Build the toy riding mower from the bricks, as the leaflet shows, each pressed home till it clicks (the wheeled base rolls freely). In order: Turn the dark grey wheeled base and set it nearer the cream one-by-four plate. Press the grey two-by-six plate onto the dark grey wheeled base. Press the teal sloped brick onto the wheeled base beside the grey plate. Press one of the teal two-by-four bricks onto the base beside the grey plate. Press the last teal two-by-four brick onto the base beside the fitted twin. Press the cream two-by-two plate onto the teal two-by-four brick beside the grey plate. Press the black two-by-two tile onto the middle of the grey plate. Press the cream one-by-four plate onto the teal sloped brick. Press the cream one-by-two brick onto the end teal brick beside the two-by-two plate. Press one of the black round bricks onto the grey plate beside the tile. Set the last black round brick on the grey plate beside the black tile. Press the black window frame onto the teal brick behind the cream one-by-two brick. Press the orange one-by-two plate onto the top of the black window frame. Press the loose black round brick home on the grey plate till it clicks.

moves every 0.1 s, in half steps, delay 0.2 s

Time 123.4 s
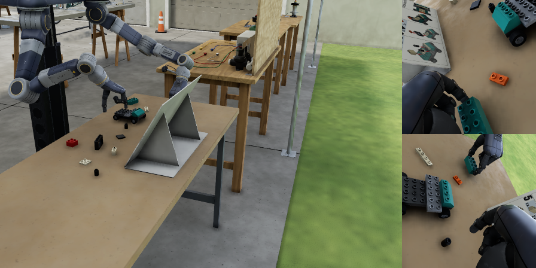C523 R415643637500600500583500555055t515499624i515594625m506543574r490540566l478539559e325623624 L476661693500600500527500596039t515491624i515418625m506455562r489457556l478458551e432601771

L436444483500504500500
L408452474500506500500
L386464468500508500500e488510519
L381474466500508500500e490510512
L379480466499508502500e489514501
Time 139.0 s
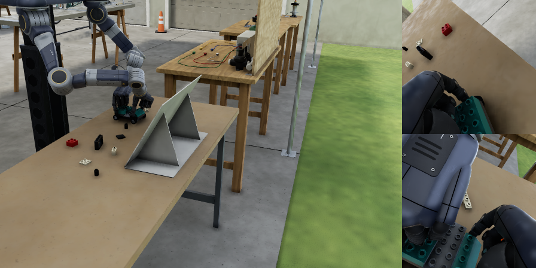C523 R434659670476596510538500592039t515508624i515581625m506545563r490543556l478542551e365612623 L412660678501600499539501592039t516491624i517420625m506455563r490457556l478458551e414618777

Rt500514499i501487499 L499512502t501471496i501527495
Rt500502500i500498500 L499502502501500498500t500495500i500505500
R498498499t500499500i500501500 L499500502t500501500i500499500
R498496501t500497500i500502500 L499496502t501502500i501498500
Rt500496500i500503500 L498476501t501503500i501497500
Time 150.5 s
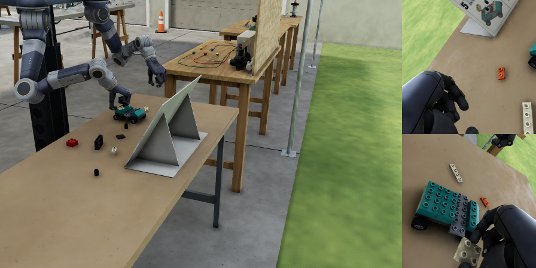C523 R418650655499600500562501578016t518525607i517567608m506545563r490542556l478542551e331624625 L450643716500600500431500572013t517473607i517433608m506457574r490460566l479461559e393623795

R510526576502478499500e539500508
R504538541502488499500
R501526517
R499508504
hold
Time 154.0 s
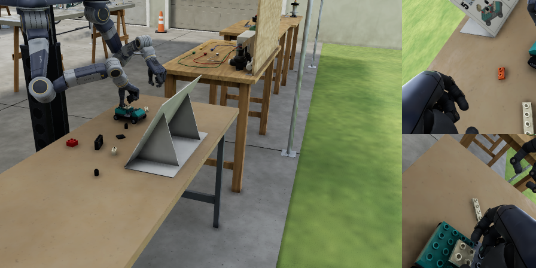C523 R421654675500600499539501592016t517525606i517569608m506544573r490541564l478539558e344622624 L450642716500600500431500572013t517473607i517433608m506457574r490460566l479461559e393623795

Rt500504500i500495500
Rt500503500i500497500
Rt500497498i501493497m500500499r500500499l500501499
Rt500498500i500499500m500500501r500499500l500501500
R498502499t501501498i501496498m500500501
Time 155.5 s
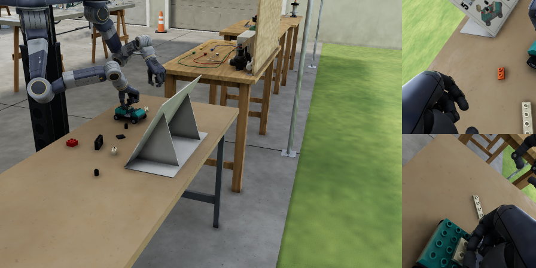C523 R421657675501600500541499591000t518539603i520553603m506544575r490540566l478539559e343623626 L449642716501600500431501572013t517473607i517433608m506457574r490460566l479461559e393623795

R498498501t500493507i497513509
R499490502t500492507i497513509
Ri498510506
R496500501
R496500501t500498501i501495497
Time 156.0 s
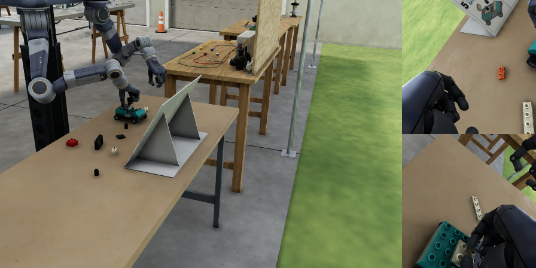C523 R421656675500600500540500591005t517534609i517564611m506544575r490540566l478539559e343623625 L450643716500600500431500572013t517473607i517433608m506457574r490460566l479461559e393623795

Rt500499500i502492495
Ri502492496
Rt500501499
Rt500502498i500498499
Rt499499498i499503499
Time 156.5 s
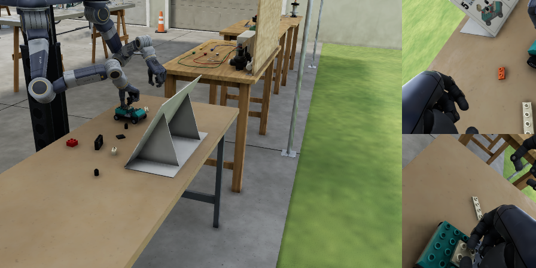C523 R421656675500600500540500591003t518533609i519559609m506544575r490540566l478539559e343623625 L450642716500600500431500572013t517473607i517433608m506457574r490460566l479461559e393623795

Rt499490498i498512499
R498498499t499485500i498516500
R500496500t499488500
R501494498t499493500
R499482489500502500500e502490488
R500466473500506500500e499486481
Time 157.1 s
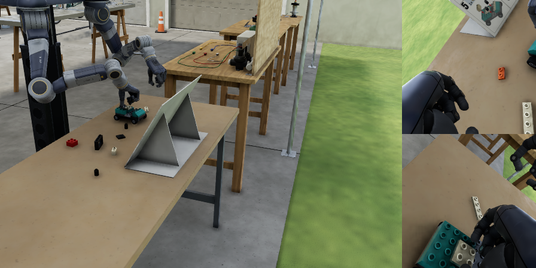C523 R421655675500600500540500591022t516521607i517573608m506544575r490540566l478539559e343623625 L450642716500600500431500572013t517473607i517433608m506457574r490460566l479461559e393623795

R504468439500516500500e487490481
R507484402500526500500e472494483
R510496378500534500500e465496485
R510502371500538500500e466496488
R510504371500540500500e472496489
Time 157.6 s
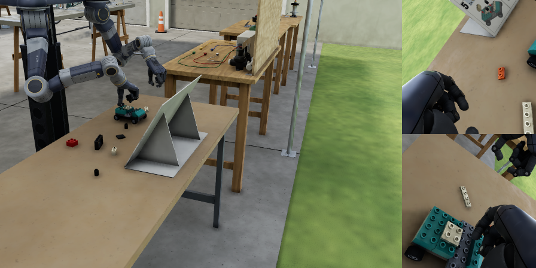C523 R422650662500600500551500586025t516519607i516575608m506544575r490540566l478539559e341620621 L450643716500600500431500572013t517473607i517433608m506457574r490460566l479461559e393623795

R510506371498540499500e479494487
R510510376498538499500e488490484
R510514378500534500500e495486482
R507528408500524500500
R503542449498512499500
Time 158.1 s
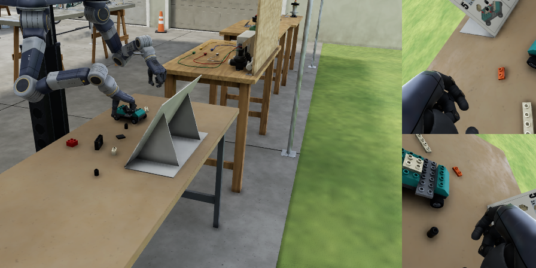C523 R426651627500600500578500562025t516519607i516575608m506544575r490540566l478539559e334619618 L450643716500600500431500572013t517473607i517433608m506457574r490460566l479461559e393623795

R501536482498506499500
hold
hold
hold
R498500501
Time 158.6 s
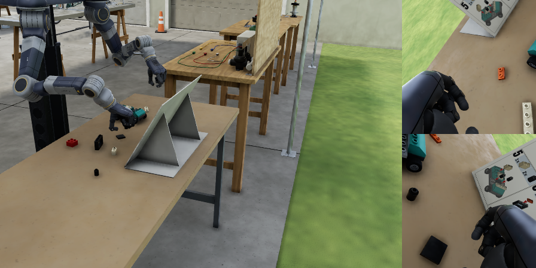C523 R427659613500600500586500552025t516519607i516575608m506544575r490540566l478539559e333619617 L450642716500600500431500572013t517473607i517433608m506457574r490460566l479461559e393623795

hold
R496502505
R491510516
R483524528
R479542534
R481550530
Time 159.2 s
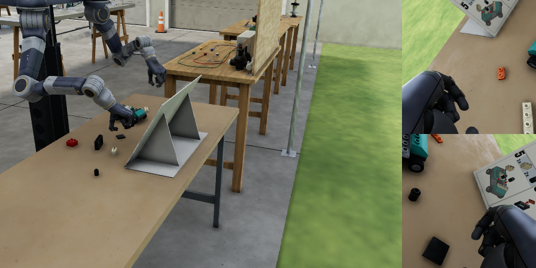C523 R427660615500600500585500552025t516519607i516575608m506544575r490540566l478539559e332620619 L450643716500600500431500572013t517473607i517433608m506457574r490460566l479461559e393623795

R488550517
R496540505
R500522500
R498508499
Rt501500500
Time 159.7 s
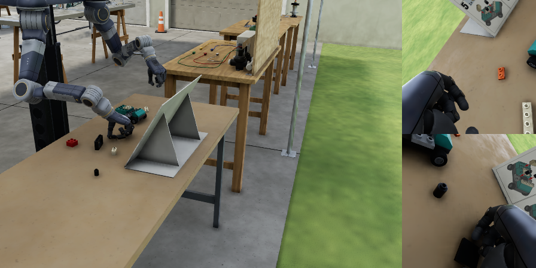C523 R423672620501600500586500552025t516519607i517574607m506544575r490540566l478539559e329625626 L450642716500600500431500572013t517473607i517433608m506457574r490460566l479461559e393623795

hold
Rt501504500i500496501
hold
Ri500496501
Ri500496501
Ri500496501
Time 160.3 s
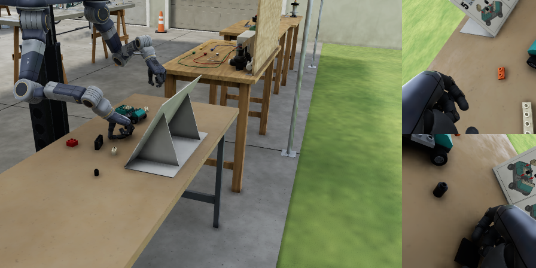C523 R423672620501600500585499552021t516521606i517572607m506544575r490540566l478539559e329625626 L450643716500600500431500572013t517473607i517433608m506457574r490460566l479461559e393623795

Rt500503501i500496501
Rt500504501i500496501
Rt501502501i500501501
Rt501504499i501497499m500500498r500500498l501500499
Rt501508497i501493497m500500497r500500497l501500497
Rt501510497i502489496
Rm500500497r500500497
R498506501t501510497i502488496m500500497r500500497l501500498
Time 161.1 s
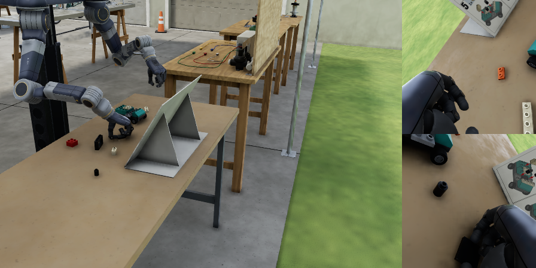C523 R423672620501600500586500552016t517525606i518568606m506544573r490540565l479539558e329625626 L450642716500600500431500572013t517473607i517433608m506457574r490460566l479461559e393623795

Rm500500497l501501498
Rm500500497r500500497l500501498
R497500503m500500497r500500497l500500498
R498478508500496500500e499494489
R500456521500492500500t501510496m500500497r500501497l500501498e501490484
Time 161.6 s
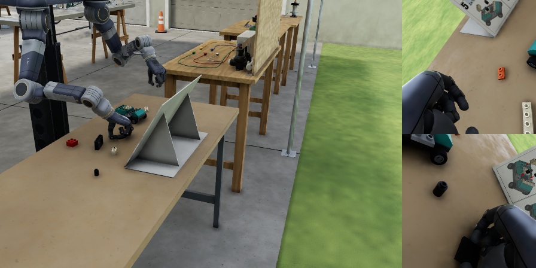C523 R423672620501600500586500552015t517525606i518568607m506544568r490540561l479540555e329625626 L450642716500600500431500572013t517473607i517433608m506457574r490460566l479461559e393623795

R505442554500484500500e508490486
R509444588500474500500e519492491
R512452606501466498500t500511496m500501498r500501499l500501499e530492490
R512460612502460499500e539490487
R512464614502458501500e550486486
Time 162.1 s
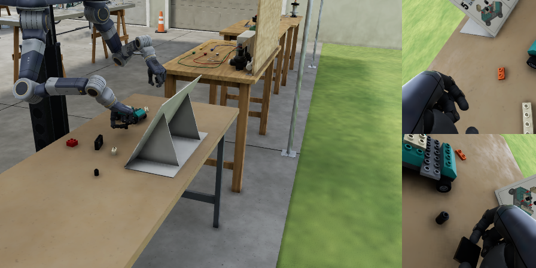C523 R424661631501600499579500562015t518525607i518567607m506544565r490541557l479541552e331623624 L449642716500600500431500572013t517473607i517433608m506457574r490460566l479461559e393622795

R512466614500460500500r499501499l500500499e556484488
R510470612501464498500e558484495
R510484599502472499500e554488502
R506510569502482501500
R502528536500490500500
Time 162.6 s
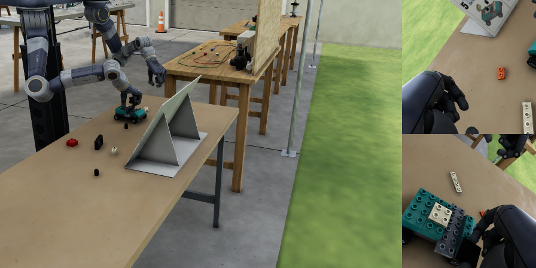C523 R428652662501600500551499586016t517525607i518567607m506545563r490542556l478542551e344619621 L450643716500600500431500572013t517473607i517433608m506457574r490460566l479461559e393623795

R498520512
R498506501
hold
hold
R500504500499498504500
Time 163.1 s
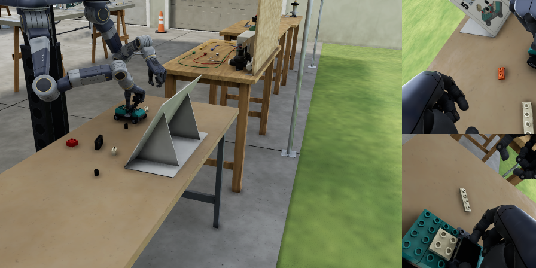C523 R429655672501600500543499590016t517525607i518567607m506545563r490542556l478542551e349619623 L450642716500600500431500572013t517473607i517433608m506457574r490460566l479461559e393623795

R502508499498498506500
R502512499499498504500
R498512499
R495508503
R495506503
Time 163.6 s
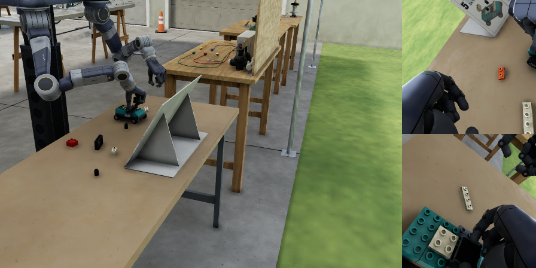C523 R429657672498600500542501591016t517525607i518567607m506545563r490542556l478542551e351619622 L450643716500600500431500572013t517473607i517433608m506457574r490460566l479461559e393623795

R496508501
R498510499
R498510499
R498508499
R498510499
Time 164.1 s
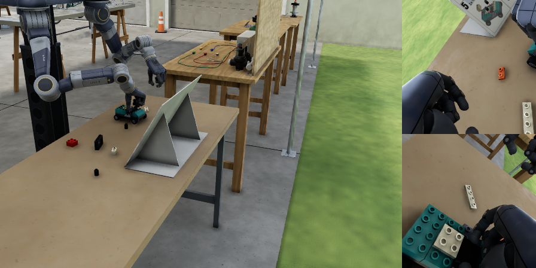C523 R429660672498600500541501591016t517525607i518567607m506545563r490542556l478542551e350620623 L450642716500600500431500572013t517473607i517433608m506457574r490460566l479461559e393623795

R500510500
R498508501
hold
hold
hold
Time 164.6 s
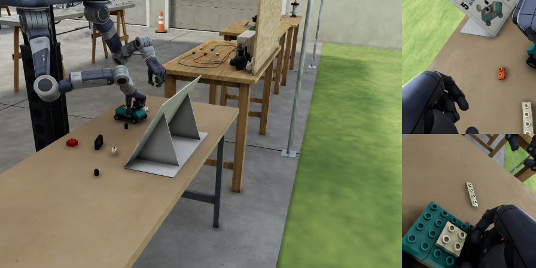C523 R429661672498600500542501591016t517525606i518567607m506545563r490542556l478542551e350620624 L449642716500600500431500572013t517473607i517433608m506457574r490460566l479461559e393623795

R498502499t500505498i501494498
R498500499t500500501i500499500
R498498499501500498500t500498500i500501500
R498496499t500497500i500503500
R498490501t500495501i500504500
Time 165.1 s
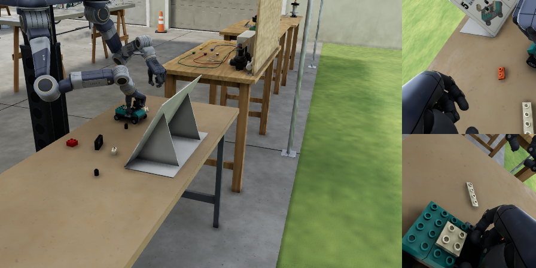C523 R429661672498600499542501591016t517525607i518567608m506545563r490542556l478542551e350620624 L450643716500600500431500572013t517473607i517433608m506457574r490460566l479461559e393623795

R498484501t500497500
R498488501i499503500m500499504r500498502l500499501
Rm500500506r500498506l501498505
Rm500500506l500499504
Rm500500506l501498504
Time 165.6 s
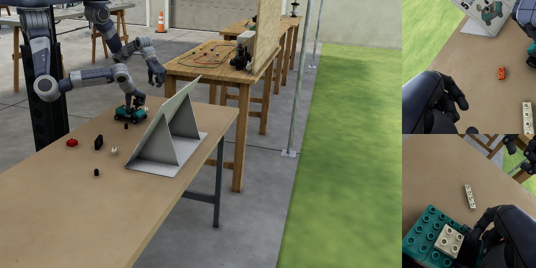C523 R429659672499600500541501591022t517520607i518572608m506544564r490542556l478542551e349620624 L450642716500600500431500572013t517473607i517433608m506457574r490460566l479461559e393623795

Rt500505500i500496500m500499506r500500505l501499505
R501498498t500513500i501488500
R501498498501500498500i501488500
Ri501489500
Ri501495500
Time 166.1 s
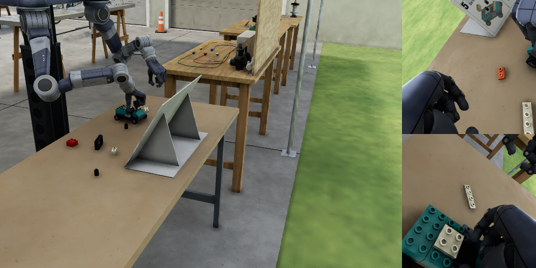C523 R429659672499600500542501591016t517525607i517569608m506543574r490540565l479539558e350620623 L450642716500600500431500572013t517473607i517433608m506457574r490460566l479461559e393623795

Rt500503500i500497500
Rt500499499i500497499
Rt501503496i502490495m500500498r500500498l500500499
Rt500502500i500499500m500501500r500500501l500500501
R498504499t501506497i501494497m500500499r500500499l500500499
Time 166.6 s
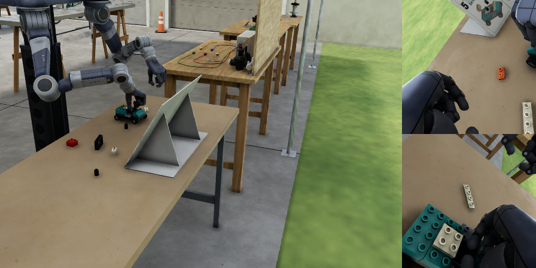C523 R429659672500600500542500591001t517535607i518558608m506543574r490540566l479539559e349620623 L450643716500600500431500572013t517473607i517433608m506457574r490460566l479461559e393623795

R498508499t500500502i499505503m500500501r500500501l500500501
R498512499
R498514501
R498518501i499504502
R498522501i499504502
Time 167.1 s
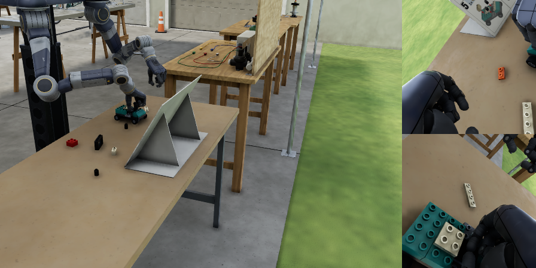C523 R429660672500600500542500591000t518538605i519554606m506543574r490540566l478539560e349620624 L450642716500600500431500572013t517473607i517433608m506457574r490460566l479461559e393623795

R498524499i499505503
R498530499t500498503
Ri498506505
R496526501t500500502i499502503l501500499
R496514501t500504500i500498501m500500498r500500498l501501498
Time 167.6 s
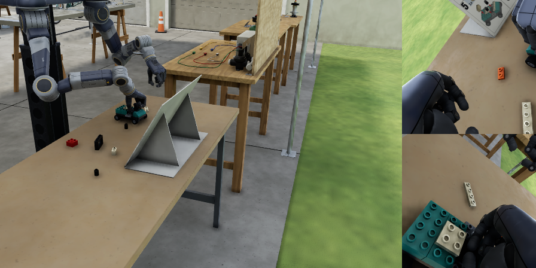C523 R430661671501600501542499591000t518537604i519555604m506543574r490540566l478539560e349621624 L449642716501600500431501572013t517473607i517433608m506457574r490460566l479461559e393623795

R496502501t501507498i501495499m500500497r500500497l501500497
R498498501t501508497i501494499m500500497
Rt501505498m500500497r500500497l501500497
Rt499495503i498505504m500500502r500500502l500500502
Rr500500502l500500502
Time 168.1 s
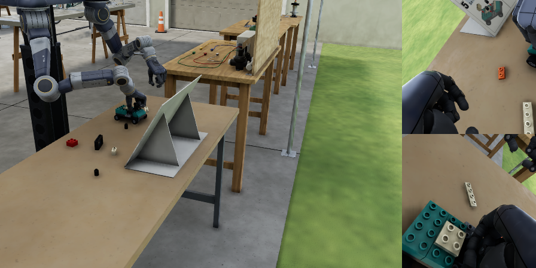C523 R429661672500600500542500591000t518541603i520553604m506543571r490540563l479539557e349621624 L450643716500600500431500572013t517473607i517433608m506457574r490460566l479461559e393623795

Ri499505503l500500502
Ri499504502m500500502r500500502l500500502
Rt500498501i499504502l500500501
Ri499504502
R498498499i499504503
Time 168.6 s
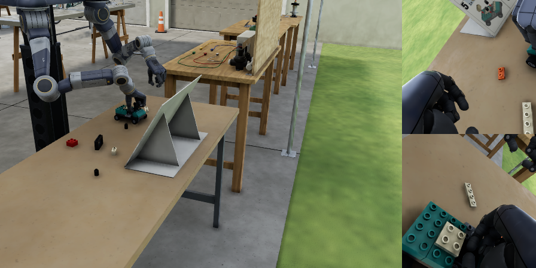C523 R429661672500600500542500591000t517537606i519555607m507543573r490540565l479539559e349621624 L450642716500600500431500572013t517473607i517433608m506457574r490460566l479461559e393623795

Rt500498501i499504503
Rt500499500
hold
Rt500501500
R499502502
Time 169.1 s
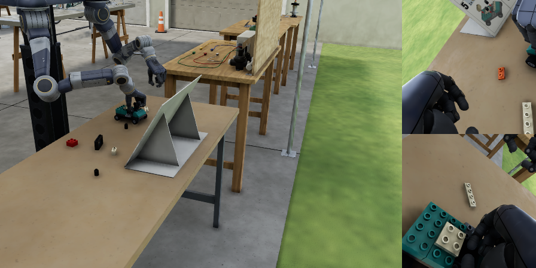C523 R429660671500600500542500591000t517535607i518558608m507543574r490540566l479539559e349620624 L450642716500600500431500572013t517473607i517433608m506457574r490460566l479461559e393623795

R499504504
R497506503
R497508503500498500500
hold
hold
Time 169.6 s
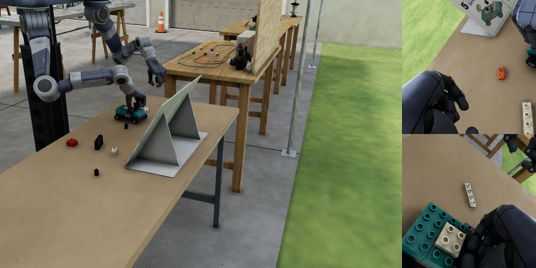C523 R429661672500600500541500591000t517536607i518557608m507543574r490540566l479539559e349621624 L450642716500600500431500572013t517473607i517433608m506457574r490460566l479461559e393623795

R498504501t500492500i498511502 L498484499500486500500
R498502501500500500500t499482500i497521501 L498470501500470500500
R498500501t499478499i497526500 L496462499500456500500
R498496499500502500500t499485501i497522499 L492460500500446500500
R497478489500510500500t500494500i500504499 L486462498500440500500
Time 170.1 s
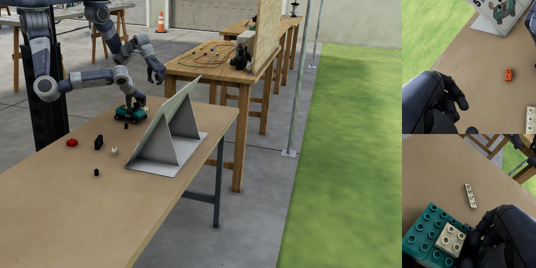C523 R429661672500600501541499591016t517526606i517570608m507543574r490540566l479539559e349621624 L450638716500600500421500561013t517473607i517433608m506457574r490460566l479461559e394623793

R495462469500522500500t500501500i501494500 L480472498500438500500e537500455
R489466440500540500500t500503499i501491500 L473496498500436500500e524504455
R485478418500556500500 L469520499502436501500
R482488413500564500500 L466544496502442501500
R486494416498566499500i500499500 L467564498500452500500
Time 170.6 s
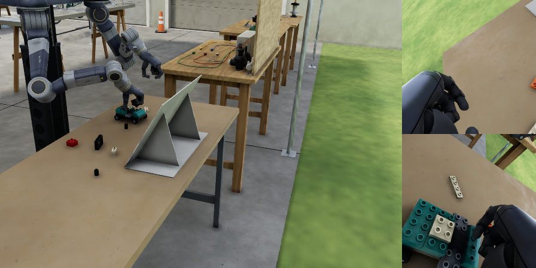C523 R428655663500600501561499580027t517518606i516576607m507543574r490540566l479539559e344622624 L445633716500600499400500508013t517473607i517433608m506457574r490460566l479461559e400625782

R488496423498566499500 L473584500500472500500e430524496
R488496428500566500500 L479594500e429518514
R490496430499566502500 L487582500e452508521
R489496432498566501500 L494560500
R489496434498566499500 L498532501500500500500
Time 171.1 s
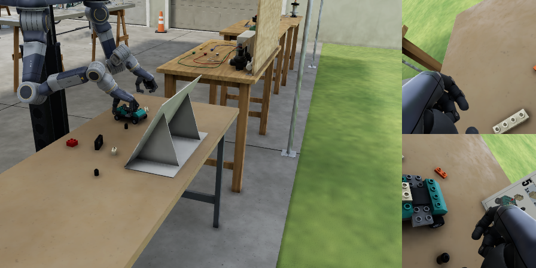C523 R425653641501600501596499529025t517519606i516575607m507543574r490540566l479539559e329629634 L438653715500600500402500479013t517473607i517433608m506457574r490460566l479461559e387631777

R488498436500566500500 L498510501
R488496436499566502500e500504513 L498500501
R488496436498566501500e506500500
R489496432498566499500e511498493
R489498432500566500500e515496484
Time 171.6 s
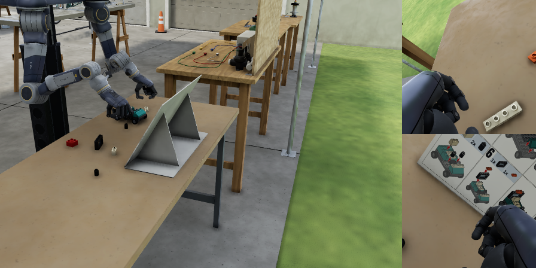C523 R422652622500600500594500467025t517519606i516575607m507543574r490540566l479539559e327632643 L437659715500600500402500479013t517473607i517433608m506457574r490460566l479461559e384631780

R489496432500566500500e520492475
R488496429500568500500
R488496423500568500500
R487496419499566502500
R485502412498564501500
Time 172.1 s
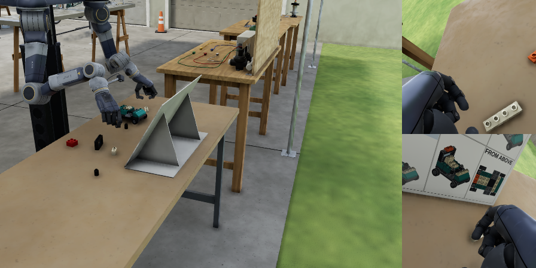C523 R419652603500600501557500418025t517519606i516575607m507543574r490540566l479539559e331631638 L437659715500600500402500479013t517473607i517433608m506457574r490460566l479461559e384631780

R485510410498560499500
R488526436500544500500e523482473
R493538467500526500500
R495528488498512499500
hold
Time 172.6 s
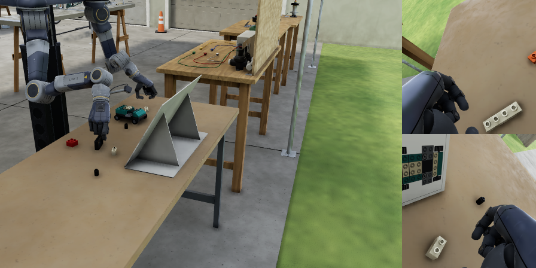C523 R416656582500600501509501400025t517519606i516575607m507543574r490540566l479539559e340625629 L437659715500600500402500479013t517473607i517433608m506457574r490460566l479461559e384631780

hold
hold
R499500502
hold
R501500502
hold
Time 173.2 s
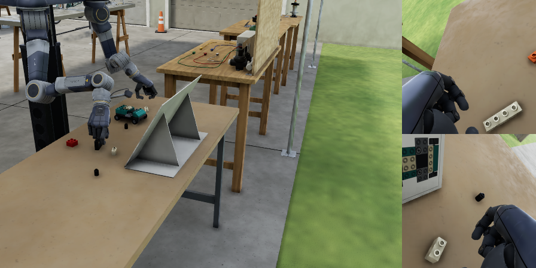C523 R416658581500600500506500400025t517519606i516575607m507543574r490540566l479539559e340625629 L437659715500600500402500479013t517473607i517433608m506457574r490460566l479461559e384631780

hold
hold
L502510488
L504522474
L503538468
L503550470
